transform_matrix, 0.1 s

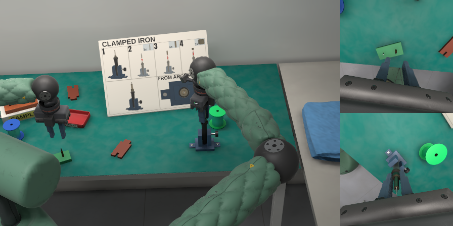R 889 62 942, 0 0 -100, 99 13 0, 18. L 551 456 925, 0 0 -100, 49 -87 0, 30. Base. Camera -296 -757 2228, 58 48 -66, 59 -80 -6
right matrix: -0.132 0.991 0.000 0.889 0.991 0.132 0.000 0.062 0.000 0.000 -1.000 0.942; gripper: 0.018
left matrix: 0.874 0.486 0.001 0.551 0.486 -0.874 0.000 0.456 0.001 0.000 -1.000 0.925; gripper: 0.030
base: 0.000 0.000 0.000

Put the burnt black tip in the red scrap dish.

right matrix: -0.123 0.992 -0.001 0.888 0.992 0.123 -0.001 0.062 -0.001 -0.001 -1.000 0.942; gripper: 0.034
